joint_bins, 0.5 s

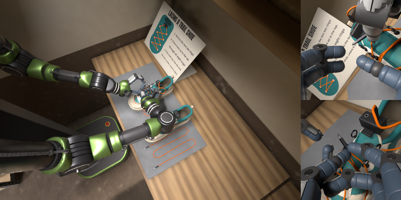R joints 6 5 77 75 -104 24, 523 -53 134, 40 74 -53, 74 -61 -29, 0, tips 0 -8 145, 12 4 144, -12 -21 97. L joints -36 -14 97 -9 -34 49, 517 -3 144, 99 -11 -11, -15 -44 -89, 14, tips 0 16 129, 12 -15 131, -12 -15 131. Torso joints 743. Base. Camera 356 -367 800, 19 36 -91, 88 -47 0

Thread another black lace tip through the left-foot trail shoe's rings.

116 114 165 88 149 128 0 128 128 128 128 128 128 128 128 128 162 145 141 204 52 92 29 128 128 128 128 128 128 128 128 128 128 128 128 128
